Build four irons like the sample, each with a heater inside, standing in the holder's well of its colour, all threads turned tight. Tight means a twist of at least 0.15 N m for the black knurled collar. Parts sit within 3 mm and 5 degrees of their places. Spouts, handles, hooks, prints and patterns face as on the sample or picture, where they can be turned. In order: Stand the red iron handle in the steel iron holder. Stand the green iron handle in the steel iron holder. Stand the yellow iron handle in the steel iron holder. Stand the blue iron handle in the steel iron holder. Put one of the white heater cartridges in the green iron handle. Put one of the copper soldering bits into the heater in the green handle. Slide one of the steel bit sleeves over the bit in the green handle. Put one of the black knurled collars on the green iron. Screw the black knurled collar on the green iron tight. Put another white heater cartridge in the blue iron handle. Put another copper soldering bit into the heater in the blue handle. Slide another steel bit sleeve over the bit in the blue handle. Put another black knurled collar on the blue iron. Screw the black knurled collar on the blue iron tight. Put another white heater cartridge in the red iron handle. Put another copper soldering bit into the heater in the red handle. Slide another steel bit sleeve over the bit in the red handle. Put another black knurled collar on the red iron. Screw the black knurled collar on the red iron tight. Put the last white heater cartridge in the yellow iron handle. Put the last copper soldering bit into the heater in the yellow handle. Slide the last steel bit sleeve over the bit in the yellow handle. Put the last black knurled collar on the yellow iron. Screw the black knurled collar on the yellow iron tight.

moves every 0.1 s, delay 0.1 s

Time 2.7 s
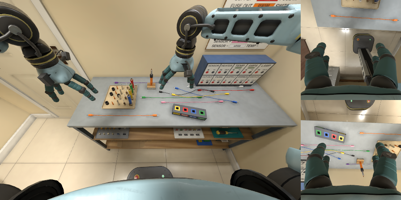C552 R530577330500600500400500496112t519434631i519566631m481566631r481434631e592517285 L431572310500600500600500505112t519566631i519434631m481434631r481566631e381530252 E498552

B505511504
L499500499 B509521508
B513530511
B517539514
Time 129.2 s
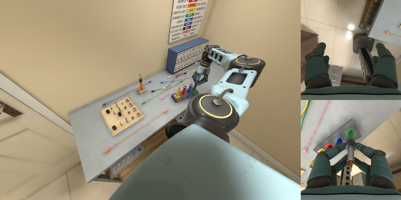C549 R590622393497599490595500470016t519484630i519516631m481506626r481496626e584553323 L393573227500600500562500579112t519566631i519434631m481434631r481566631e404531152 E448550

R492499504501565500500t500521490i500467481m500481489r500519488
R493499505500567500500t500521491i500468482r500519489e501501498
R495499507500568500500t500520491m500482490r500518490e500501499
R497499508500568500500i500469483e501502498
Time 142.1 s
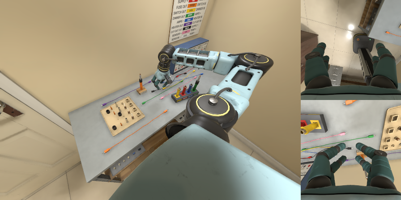C549 R512611370493598517410501456023t518480631i519519631m481519631r481481631e582550326 L393573227500600500562500579112t519566631i519434631m481434631r481566631e404531152 E448550

R442517474501490502500
R443518475501490502500
R443519475501491502500
R444521475502491502500
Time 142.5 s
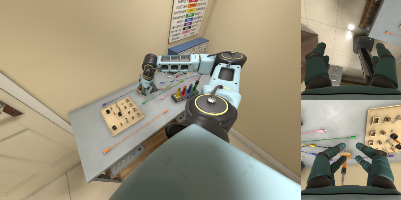C549 R491617361489598517416500445023t518480631i519519631m481519631r481481631e569554336 L394573227500600500562500579112t519566631i519434631m481434631r481566631e404531152 E448550

R445522476502491502500
R449523477502491502500e455514516
R454524480501492502500e458513512
R462524483501493502500e463512508
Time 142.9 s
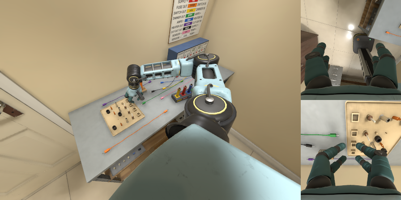C549 R471626353486597518423500436022t518480631i519519631m481519631r481481631e553560342 L394573227500600500562500579112t519566631i519434631m481434631r481566631e405531152 E448550

R472525487501495501500e470511505
R483529492
R493532496
R499531499500499501500
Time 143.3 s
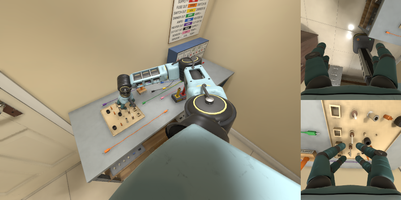C549 R461636349484597518427501432022t518480631i519519631m481519631r481481631e544564344 L394573227500600500562500579112t519566631i519434631m481434631r481566631e405531152 E448550

R501526500
R502519500
R501512499
R501505499
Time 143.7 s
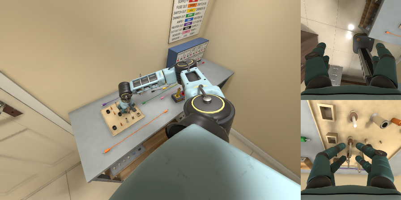C549 R461645349483597518427500431023t518480631i519519631m481519631r481481631e542566343 L394573227500600500562500579112t519566631i519434631m481434631r481566631e405531152 E448550

R501502499
hold
hold
hold
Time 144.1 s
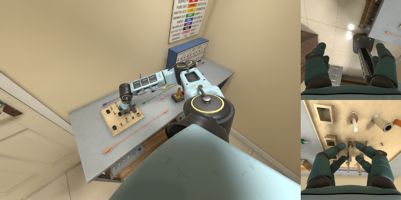C549 R461646349483597518427500431023t518480631i519519631m481519631r481481631e542567343 L394573227501600500562500579112t519566631i519434631m481434631r481566631e405531152 E448550

hold
hold
R501499501
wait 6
R501501499t500506500i500495500m500495500r500505500
R501502498
